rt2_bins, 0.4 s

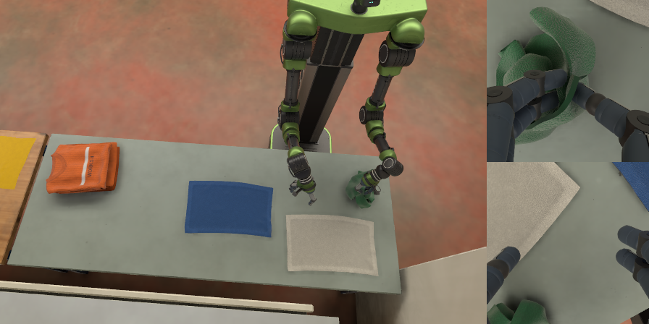R 646 -121 1032, 14 0 -99, -63 -77 -9, 89, tips 0 -54 145, 12 52 147, -12 52 146. L 560 213 934, 18 0 -98, 21 -98 4, 3, tips 0 9 142, 12 -9 144, -12 -12 145. Base. Camera 1185 -385 2599, -40 -2 -91, -8 100 2

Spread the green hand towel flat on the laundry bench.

0 128 128 128 128 128 128 74 128 128 128 128 128 128 128 128 128 122 126 152 127 115 128 255 128 128 128 128 128 128 128 128 128 128 128 128
